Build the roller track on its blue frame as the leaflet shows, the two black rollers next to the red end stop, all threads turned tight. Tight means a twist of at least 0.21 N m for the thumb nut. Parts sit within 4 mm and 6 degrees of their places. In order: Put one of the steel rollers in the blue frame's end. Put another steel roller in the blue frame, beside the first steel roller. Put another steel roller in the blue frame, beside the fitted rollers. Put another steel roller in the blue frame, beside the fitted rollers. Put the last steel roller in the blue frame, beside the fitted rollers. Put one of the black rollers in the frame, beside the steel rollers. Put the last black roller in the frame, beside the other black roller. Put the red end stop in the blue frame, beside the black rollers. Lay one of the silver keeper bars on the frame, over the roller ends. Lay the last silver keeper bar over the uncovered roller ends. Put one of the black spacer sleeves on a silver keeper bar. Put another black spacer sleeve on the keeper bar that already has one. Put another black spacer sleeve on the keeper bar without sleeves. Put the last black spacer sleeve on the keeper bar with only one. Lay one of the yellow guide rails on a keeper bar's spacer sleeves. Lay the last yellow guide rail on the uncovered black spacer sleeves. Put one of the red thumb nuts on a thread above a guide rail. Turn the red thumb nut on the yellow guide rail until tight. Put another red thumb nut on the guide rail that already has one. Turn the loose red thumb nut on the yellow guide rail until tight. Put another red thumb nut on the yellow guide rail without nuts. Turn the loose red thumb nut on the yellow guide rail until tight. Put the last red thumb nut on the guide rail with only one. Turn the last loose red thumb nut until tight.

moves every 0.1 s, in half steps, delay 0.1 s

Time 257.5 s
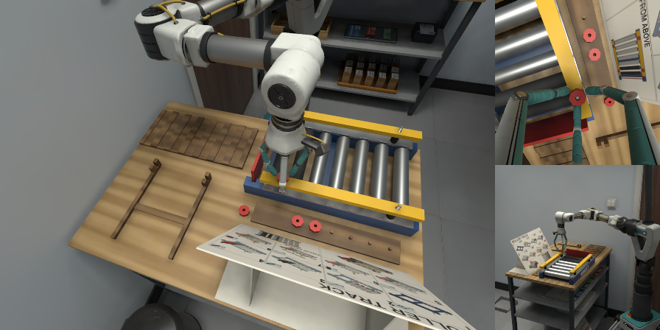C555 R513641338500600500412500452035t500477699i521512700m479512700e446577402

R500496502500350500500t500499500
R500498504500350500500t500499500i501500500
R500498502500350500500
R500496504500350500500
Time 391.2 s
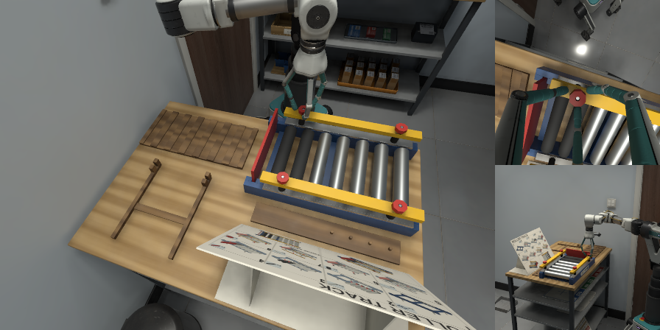C555 R533642397500600500591500458038t500474699i522513699m478513699e450581435

R502496502498358500500
R500496502498356500500
R500498504500356500500
R500498504500356500500
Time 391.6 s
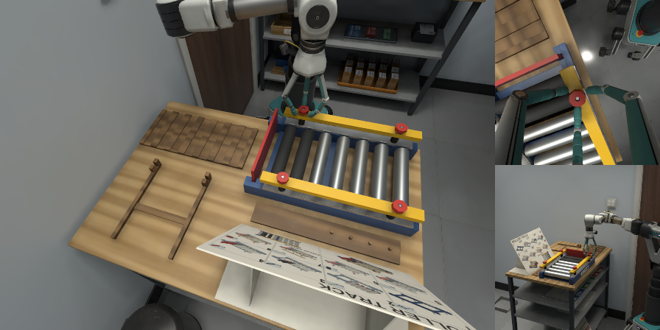C555 R533641397500600500591500541038t500474699i522513699m478513699e450582435

R500498504500358500500
R502496504498358500500e498506500
R500496504498358500500
R500496502498356500500
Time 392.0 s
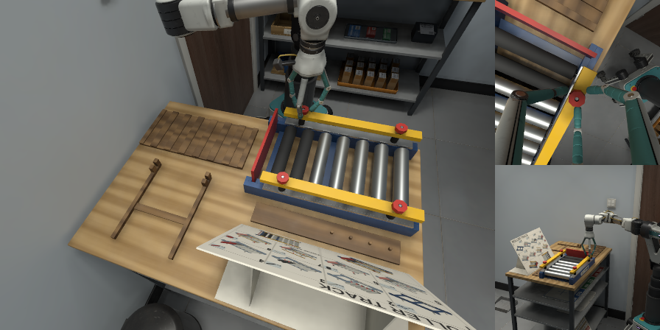C555 R533642397500600501530499595038t500474699i522513699m478513699e450582435

R500498502500356500500
R500496502500356500500
R502496504500358500500
R500496504500364500500
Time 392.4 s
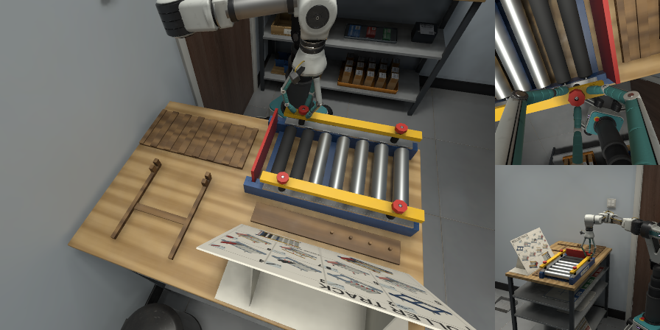C555 R533641397500600500448500585038t500474699i522513699m478513699e450582435

R500498504500404500500
hold
R500498502498484500500
hold
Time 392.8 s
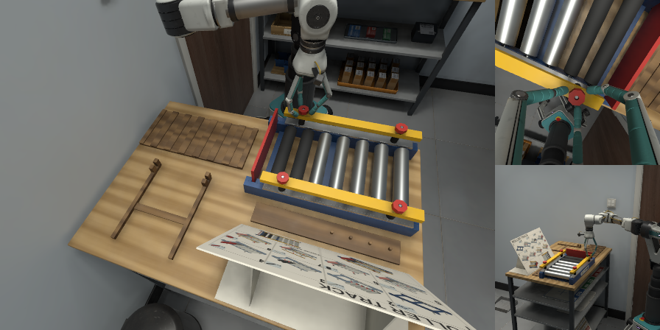C555 R533641397500600501408500539038t500474699i522513699m478513699e450581435

R502496504
Rt500503500i498498500m502498500
Rt500505500i496497500m504497500
R500498502500502500500t500505500e498508500
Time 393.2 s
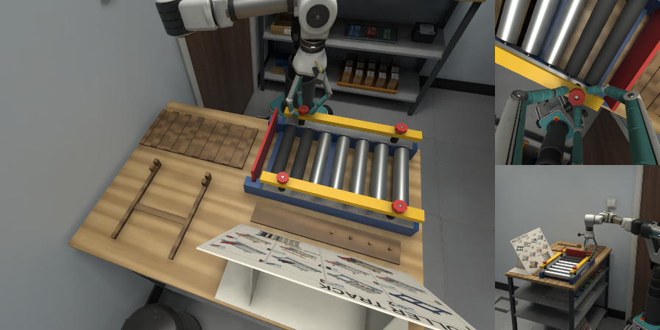C555 R533641397500600500407500537037t500475699i522513699m479513699e450581435

R500498502500508500500t500501500i496498500m504498500
R500498502500522500500t500499500i496498500m504498500
R500498504500560500500i499500500m504498500
R500498504500600500500t500504499i497499499m502499499
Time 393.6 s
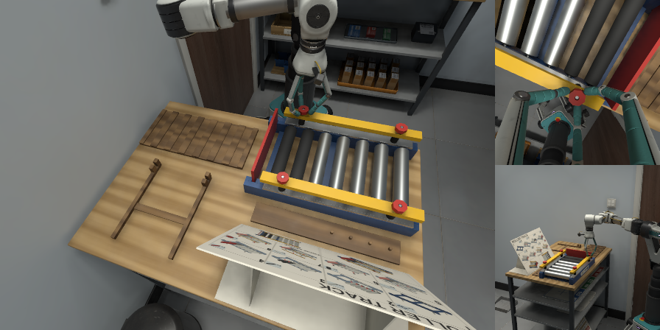C555 R533641397500600500409500541029t500477700i518510700m483510700e450582435

R500498504500630500500t500509498i490495497m508495497
R502496502500640500500t500514496i484491494m514491494
R500496502500644500500i486492495m514490494
R500496502500644500500t500510497i490494496m511491496e498502502
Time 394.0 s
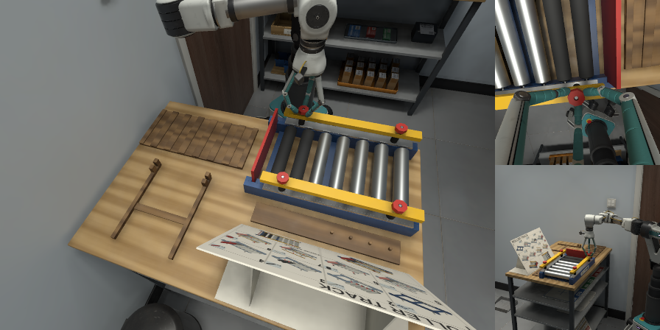C555 R533641397500600500454500589025t500479699i515509699m485510699e450582435

R500496502500644500500
R500496502500644500500t500510497i489492496m513489495
R498496502500644500500t500512496i487491495m515488494
R498496502500644500500t500513496i485490494m516487493
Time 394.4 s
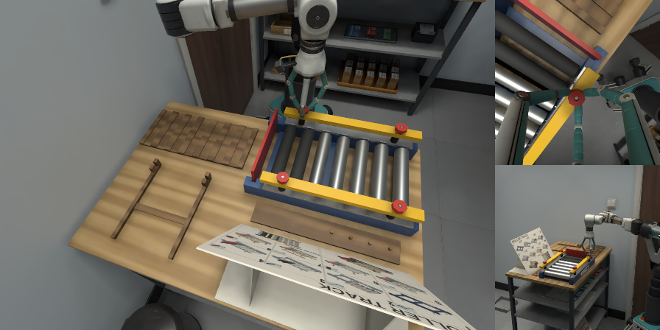C555 R533642397500600500536500593025t500480699i515509699m485511699e450582435

R498496502500644500500e498504502
R498496504500644502500i486489494m515487493
R498496504500644502500
R496496504500644500500
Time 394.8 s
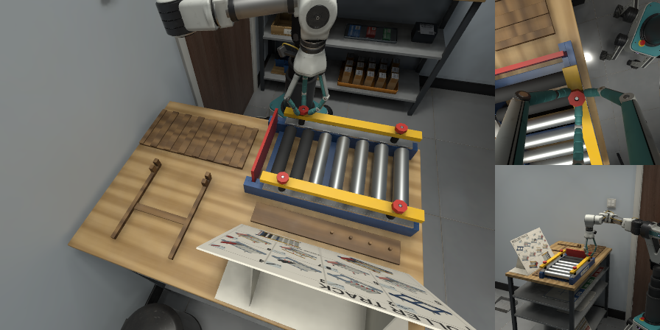C555 R533642397501600500594499534024t500480699i515510699m485511699e450582435

R496496504500644500500
R496496504500644500500
R498496504500644500500e498504500
R497496506500644500500
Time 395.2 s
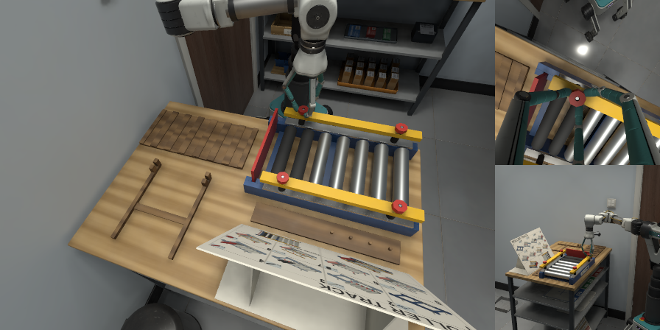C555 R533642397500600500587499451024t500481699i515510699m486512699e450581435

R497496506500644500500t500511497i484488494m515485494
R497496506502644500500
R497496506502644500500
R497496506500644500500
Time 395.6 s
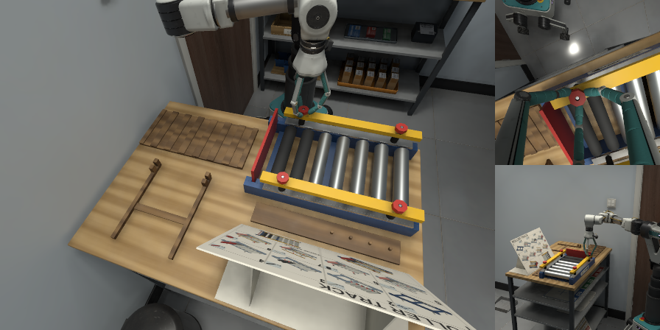C555 R533642397500600500521500402024t500481699i516510699m486511699e450581435

R499496508500644500500e498504502
R499496508500644500500i482490493m513485493
R501496506500644500500
R501496506500636500500
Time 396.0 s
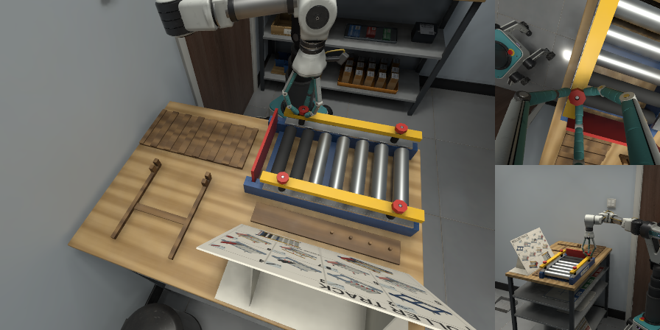C555 R533642397500600500439500420024t500480699i516509699m487511699e450582435

R501496506500596500500
R501496506500550500500t500513496m512485494
hold
hold
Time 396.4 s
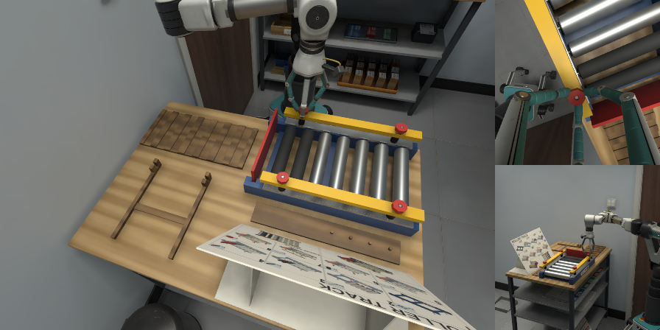C555 R533642397500600500404500471024t500479699i516509699m487510699e450581435

hold
Rt500510497i487493495m509489495
R501496506500496500500t500503499i496498499m503496499
R501496506500482500500t500499500i501500500m499500500
R502496504500462500500t500499500i501501500m499500500
